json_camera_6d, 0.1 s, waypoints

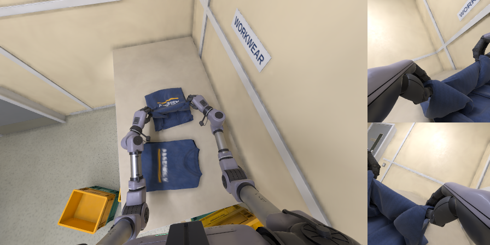R 31 -127 791, -54 -14 83, -39 -83 -39, 0, tips 14 49 120, 22 60 126, 5 59 126, -11 52 122, -29 53 110. L -201 -57 765, 33 -33 89, 1 94 34, 0, tips 16 -47 121, 22 -61 126, 5 -61 126, -11 -53 122, -29 -53 109. Base. Camera 802, 0 -36 -93
{"right": {"position": [0.031, -0.127, 0.791], "rotation": [-0.745, 0.533, -0.401, -0.387, -0.835, -0.392], "gripper": 0.000, "thumb": [0.014, 0.049, 0.120], "index": [0.022, 0.060, 0.126], "middle": [0.005, 0.059, 0.126], "ring": [-0.011, 0.052, 0.122], "little": [-0.029, 0.053, 0.110]}, "left": {"position": [-0.201, -0.057, 0.765], "rotation": [0.945, 0.100, -0.310, 0.012, 0.940, 0.340], "gripper": 0.000, "thumb": [0.016, -0.047, 0.121], "index": [0.022, -0.061, 0.126], "middle": [0.005, -0.061, 0.126], "ring": [-0.011, -0.053, 0.122], "little": [-0.029, -0.053, 0.109]}, "base": [0.000, 0.000, 0.000]}

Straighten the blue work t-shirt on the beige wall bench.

{"right": {"position": [0.028, -0.137, 0.785], "rotation": [-0.746, 0.537, -0.395, -0.369, -0.826, -0.426], "gripper": 0.000, "thumb": [0.021, 0.079, 0.100], "index": [0.020, 0.034, 0.114], "middle": [0.005, 0.046, 0.119], "ring": [-0.011, 0.052, 0.122], "little": [-0.030, 0.053, 0.110]}, "left": {"position": [-0.203, -0.068, 0.758], "rotation": [0.955, 0.090, -0.283, 0.022, 0.928, 0.371], "gripper": 0.000, "thumb": [0.022, -0.080, 0.100], "index": [0.020, -0.035, 0.114], "middle": [0.005, -0.046, 0.119], "ring": [-0.011, -0.053, 0.122], "little": [-0.030, -0.054, 0.109]}, "base": [0.000, 0.000, 0.000]}
